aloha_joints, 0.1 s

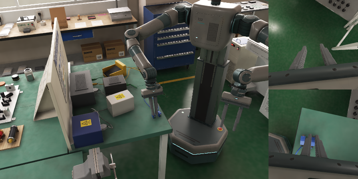R joints 78 24 -102 86 -103 53 7, 683 -39 46, 18 29 -94, 85 -53 0, 13. L joints 81 61 -89 108 -119 71 62, 665 392 172, 42 7 -91, 17 -99 0, 49. Torso joints 810. Base. Camera 1544 544 968, -62 -53 -58, -63 77 -4
[1.407, 1.062, -1.561, 1.890, -2.080, 1.248, 1.083, 0.38, 1.365, 0.426, -1.776, 1.497, -1.792, 0.925, 0.131, 0.10, 0.810, 0.000, 0.000, 0.000]

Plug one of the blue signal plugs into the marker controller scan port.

[1.407, 1.060, -1.561, 1.887, -2.079, 1.247, 1.081, 0.38, 1.358, 0.423, -1.772, 1.457, -1.771, 0.921, 0.095, 0.10, 0.809, 0.000, 0.000, 0.000]
